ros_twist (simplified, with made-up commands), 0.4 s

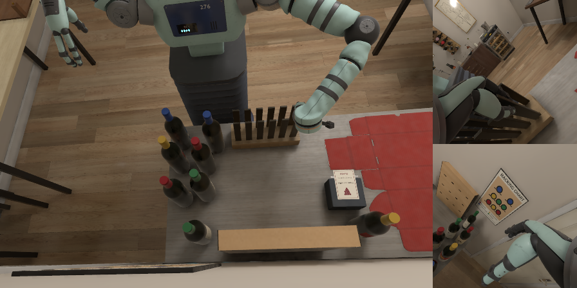R 329 -236 687, 0 0 -100, 100 0 0, 81, tips 13 -10 103, 18 89 104, 3 90 105. L 321 335 213, 3 0 -100, 100 -1 3, 5, tips 13 -28 105, 18 -46 106, 3 -45 106. Base. Camera 797 129 1140, -39 -10 -91, 2 99 -12

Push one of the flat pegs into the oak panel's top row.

right_twist: {linear: {x: 0.000, y: 0.000, z: 0.000}, angular: {x: 0.00, y: 0.00, z: 0.00}}
right_gripper: {position: 0.081}
right_thumb: {thumb_x: 0.000, thumb_y: 0.000, thumb_z: 0.000}
right_index: {index_x: 0.000, index_y: 0.000, index_z: 0.000}
right_middle: {middle_x: 0.000, middle_y: 0.000, middle_z: 0.000}
left_twist: {linear: {x: 0.066, y: 0.017, z: 0.071}, angular: {x: 0.01, y: -0.59, z: 0.02}}
left_gripper: {position: 0.000}
left_thumb: {thumb_x: 0.000, thumb_y: 0.000, thumb_z: 0.000}
left_index: {index_x: 0.000, index_y: 0.000, index_z: 0.000}
left_middle: {middle_x: 0.000, middle_y: 0.000, middle_z: 0.000}
cmd_vel: {linear: {x: 0.000, y: 0.000}, angular: {z: 0.000}}
